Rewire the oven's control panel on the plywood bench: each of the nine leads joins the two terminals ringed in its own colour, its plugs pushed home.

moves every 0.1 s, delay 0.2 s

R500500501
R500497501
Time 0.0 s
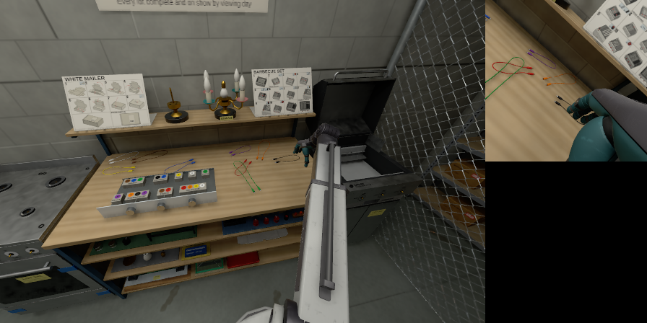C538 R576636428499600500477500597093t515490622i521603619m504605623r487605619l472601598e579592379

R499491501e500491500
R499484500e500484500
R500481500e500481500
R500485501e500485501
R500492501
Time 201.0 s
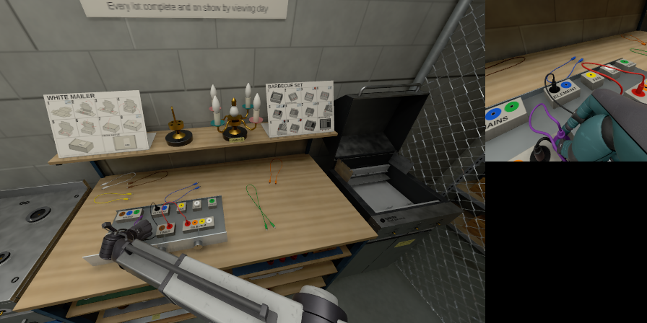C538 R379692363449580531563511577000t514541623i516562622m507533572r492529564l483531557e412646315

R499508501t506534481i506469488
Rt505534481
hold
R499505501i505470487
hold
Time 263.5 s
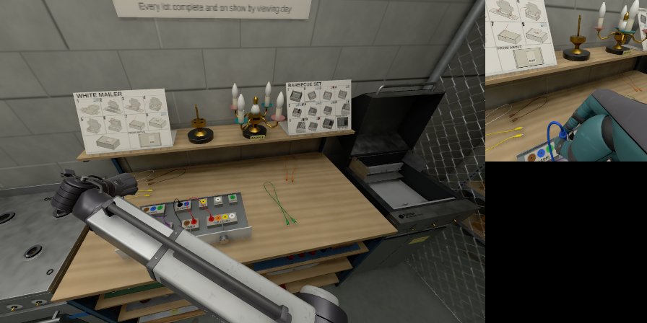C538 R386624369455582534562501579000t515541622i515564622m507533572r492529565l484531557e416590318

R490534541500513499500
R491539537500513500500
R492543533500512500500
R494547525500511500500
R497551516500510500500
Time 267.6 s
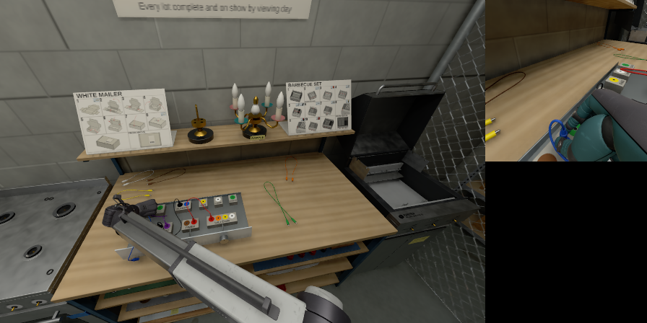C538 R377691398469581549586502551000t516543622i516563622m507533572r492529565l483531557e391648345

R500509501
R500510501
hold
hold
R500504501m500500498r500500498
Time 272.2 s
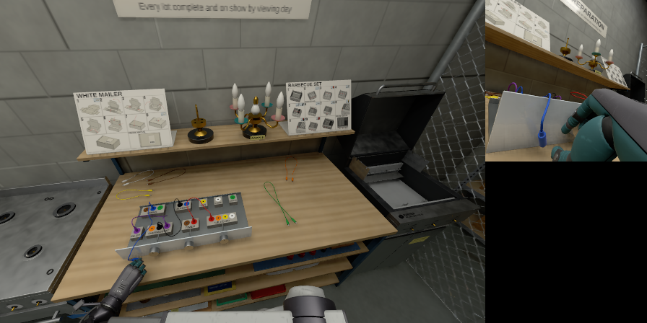C538 R389698329489566574551439561007t515529622i515566623m507536587r491531578l482532570e408674273

R492501507
R494500506500500501500
R496500505
R498499504
R499499503
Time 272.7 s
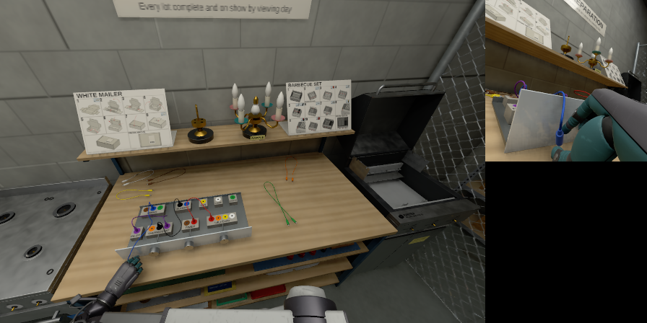C538 R384700333491566574553440560007t515529622i515566623m507536587r491531578l482532570e400676276

hold
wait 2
Rt500503500i501496500
Rt500505500i501495499
Ri501495499
Rt500505500i500496499
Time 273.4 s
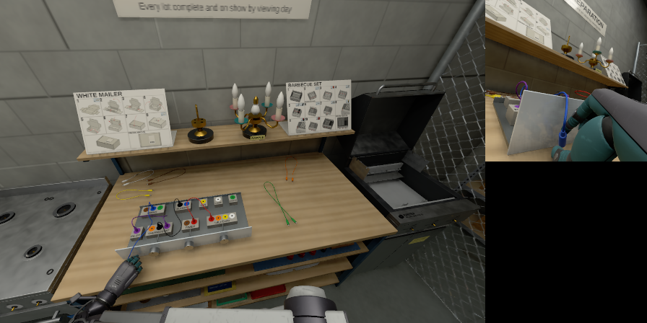C538 R383700333491566574553440560005t515531622i516564623m507536587r491531578l482532570e399676276

Rt500504500i499503501
Rt500504500
Rt500505500i499508501
Rt500505500
Rt500505500
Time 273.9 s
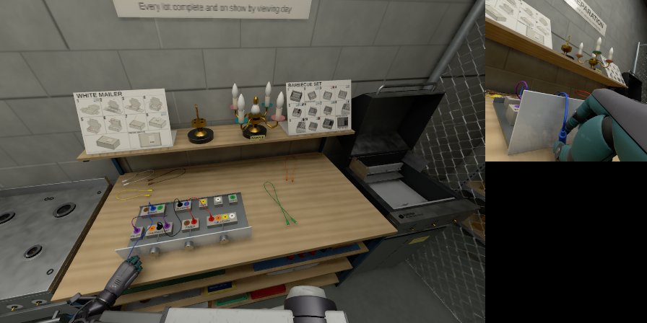C538 R383700333491566574553440560000t515537622i515564622m507536587r491531578l482532570e399676276

Rt500505500
Rt500503498i501495499m500499499r500500499
Rt500508496i501489498m500498496r500499497l501499498
Rt499504499i500496499m500499499r499500500l501500501
Rt500501499i500502500
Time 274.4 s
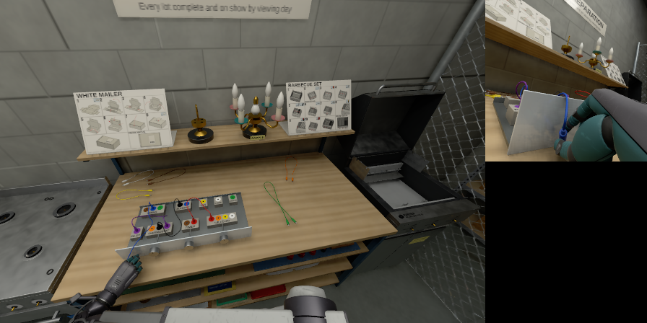C538 R383700333491566574553440560000t516540622i515566623m506537587r491531578l482532570e399676276

Rt500506498i500498500m500499499r500500499l501500500
Rt501511495i501493499m500498496r501499496l501499496
R501499501t501511495i502490498l502499496
R501497501t501511495m500498496r500499496l502499496
R501495501i501491498m500498496r500499496l502500496
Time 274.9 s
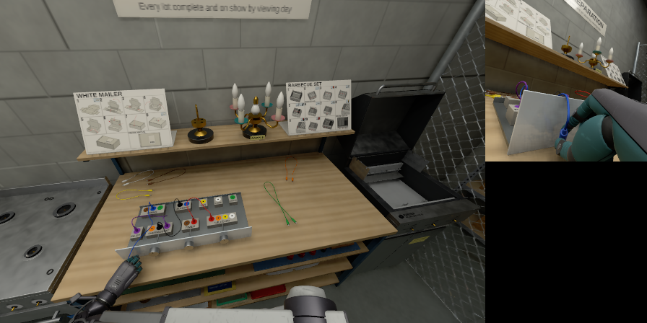C538 R383700333491566574553440560000t516542621i516564622m506536585r492531575l482531567e399676276

R500494501m500498496r500499496l501499496
R500493501m500498496r500499496l501499496
R501491501t500509496m500498496r500499496l501499496
R501493501t500509497m500499496r500499496
hold
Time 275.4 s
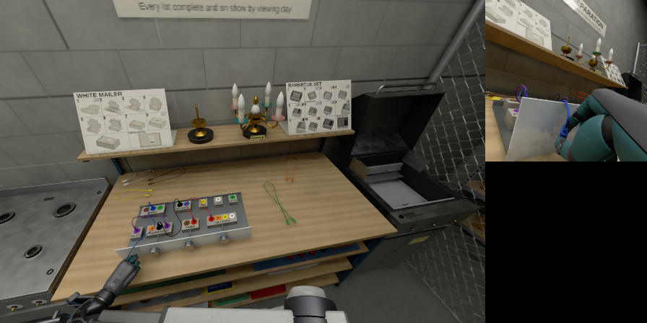C538 R383697333491566574553440560000t516542621i515565622m506535582r492529570l484530561e400673276

R501499501m501499496r500499496l500501499
Rm501499496r500500496l500501499
hold
R500501501m500499496r500500497l500501499
R500505501
R501507502m500499496r500500497
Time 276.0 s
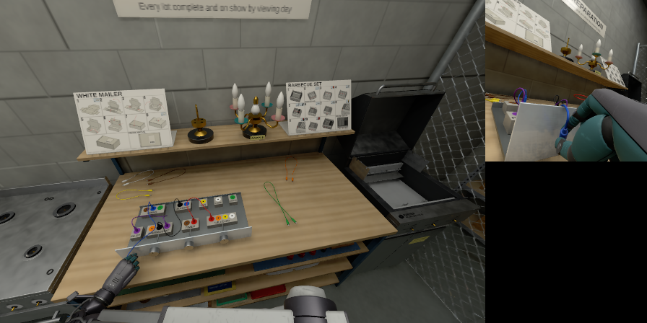C538 R383696333491566574553440560000t516542621i515564622m507535577r492528566l483530558e400672276

R501507502m500499496
R501505501
R500504501m500499496
R500502501
hold
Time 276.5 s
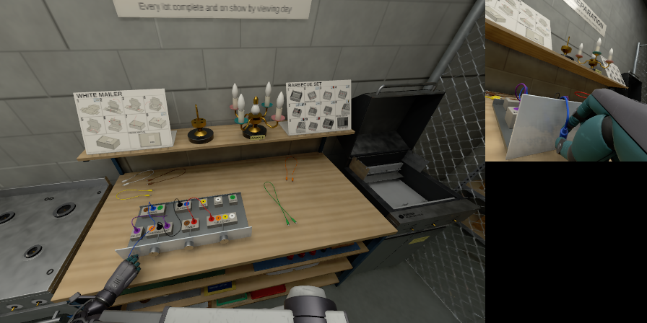C538 R383699333491566575553440560000t516543621i515565622m507534572r492528564l483531556e399675276

hold
Rt501506498i501493499
Rt500502500i500498500r500500499
Rt500499500i500500499m500500501r500500501
Ri500501500m500500501r499500500
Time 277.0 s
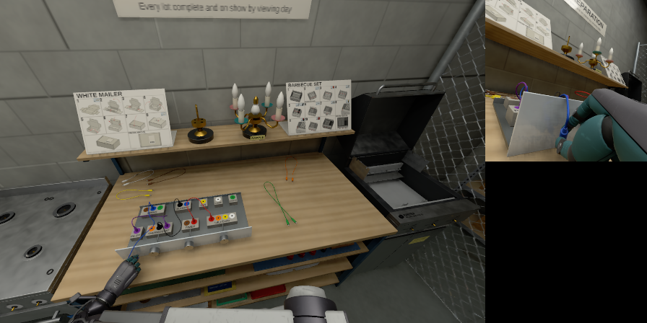C538 R383700333491566574553440560000t516542621i515566623m507533570r492528564l483531556e399675277

Rt500499500r500500499
Rt500499500i500501500r500500499
Rt500498500i500501500m500500499
hold
Rt500497500i500502500m500500502r500500502l500500502
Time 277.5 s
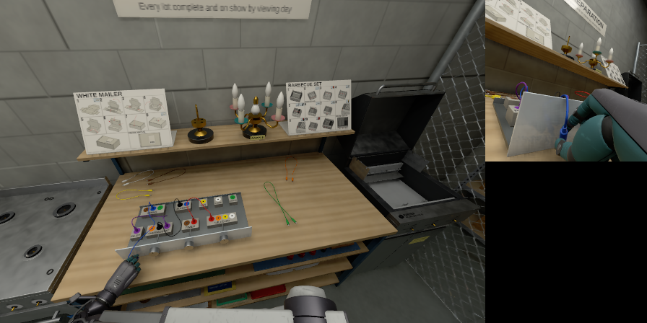C538 R383699333491566574553440560000t515540622i515567623m507533571r492528564l483531557e399675276

Rt500493500i500502500m500500506r499501506l500499505
R502496500t500491500m500501506l499500507
R507484495t500492500m499502510r499502509l500501510
R513476490m499502506l500501507
R517484486500500499500i500499500m500502505r500502506l500501504
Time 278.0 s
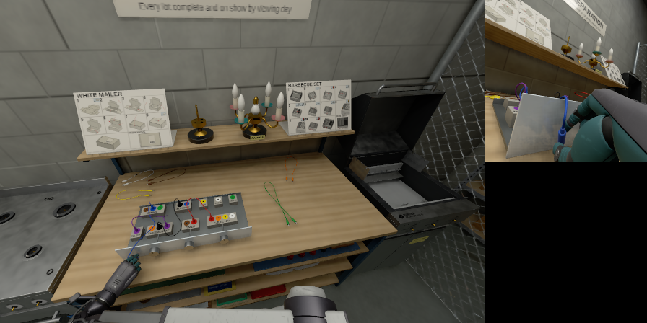C538 R384698333491566574553440560003t515533621i515569623m507533576r492529570l482531562e400675276

R517497487i500498500m500501503l500501502
R510503493i500497500m500501503l500501502
R504502499m500501503l500501503
hold
Rm500500502
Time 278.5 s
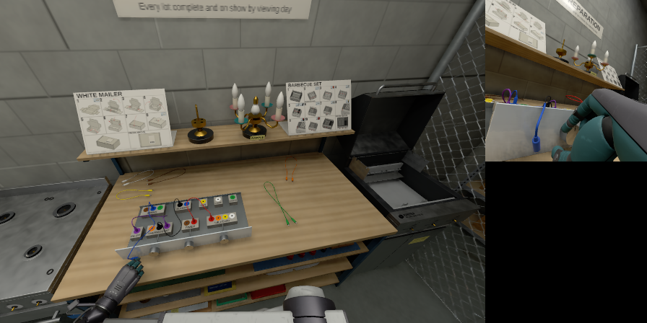C538 R390693327491566575552439560006t515530621i515567623m506536584r492531577l482532568e407669271

R499501502m500500502
R496505505499500501500l500500501
R493508508498500502500
R491510510498499502500
R491509511498499502500
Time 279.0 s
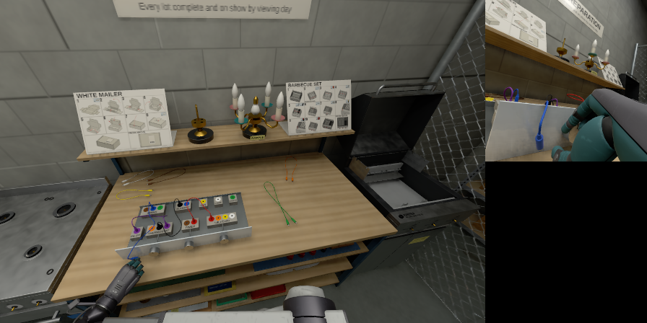C538 R389695329491567574553441560006t515530621i515566623m507536587r492531578l482532570e405671273

R492505509
R493501507
R494500506
R496500505
R498499504
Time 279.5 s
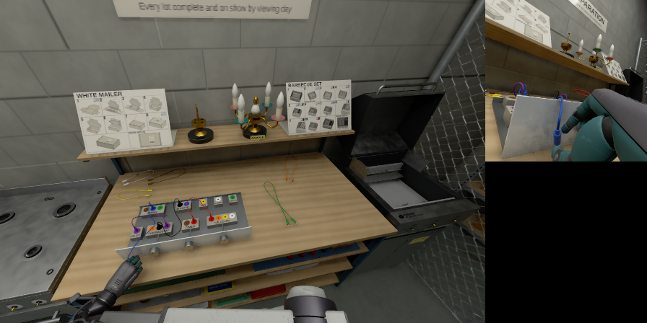C538 R384698333489568573554443562006t515530621i515566623m507536587r492531578l482532570e401672276

R499499503
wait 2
Rt500499500i500501500
Rt500502500i499500500
Rt500504500i500499500
hold
Rt500503501i500498500
Rt500503501i500498500
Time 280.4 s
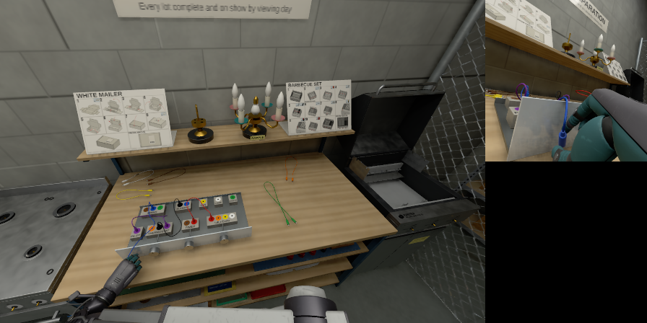C538 R383698333489568573554443562004t515532621i515566623m507536587r492531578l482532570e400672277

Rt500503500i500498500
Rt500504500i501496500
Rt500505499i501495499
Rt500504500i501495499
Rt500500499i500499500
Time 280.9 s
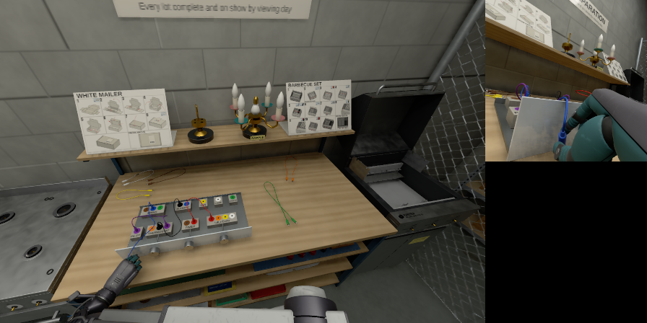C538 R383698333489568573554443562000t515537622i516562622m507536587r492531578l482532570e400672277

Rt500504498i500496499m500500499r500500499l501500500
Rt501509496i501491498m500498496r500499496l501499497
Rt501511496i502488497l502499496
Rm500498496r500499496
R501499501t501511496m500498496r500499496l502499496
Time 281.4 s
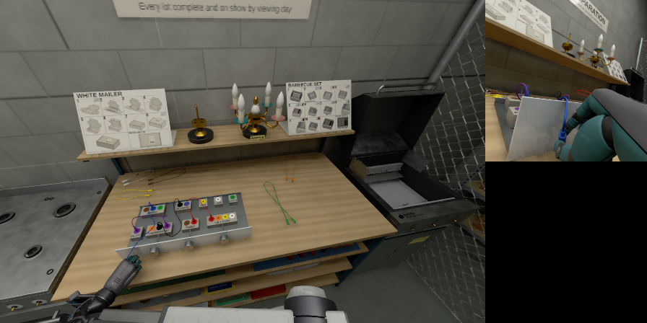C538 R383698333489568573554443562000t515538621i516561622m507535585r492531576l482532569e400672277

R501497501m500498496r500499496l501499496
R501495501m500499496r500499496
R501494501m500499496r500499496l501499496
R500493501m500499496r500499496
R500491501t502511496m500499496r500499496l501500497
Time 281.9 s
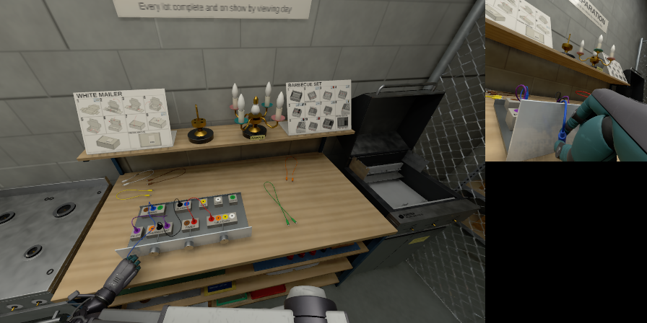C538 R383697333489568573554443562000t515538621i517560622m507533580r492530571l483530563e400672277

R501492501m500499496r500499496
Rm500499496r500499496
Rm500500496r500500496l500501499
hold
hold
R502491501m500500498r499500497l500501499
